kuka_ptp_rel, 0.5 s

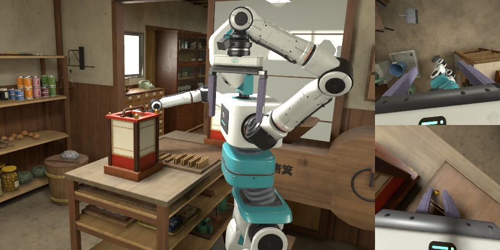R joints 110 71 -122 86 93 -61 15, 534 -485 63, 31 0 -95, -1 -100 0, 32. L joints 37 143 -1 104 -33 115 -111, 179 399 431, 0 0 -100, 87 -50 0, 128. Torso joints 395. Base. Camera 350 1308 604, -4 -97 -22, -100 4 3

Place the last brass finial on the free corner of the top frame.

R: PTP_REL {A1 -4.63, A2 -0.97, A3 -0.36, A4 -1.07, A5 -0.66, A6 4.80, A7 0.43}
L: PTP_REL {A1 0.06, A2 -0.02, A3 -0.04, A4 0.02, A5 -0.02, A6 0.02, A7 -0.01}
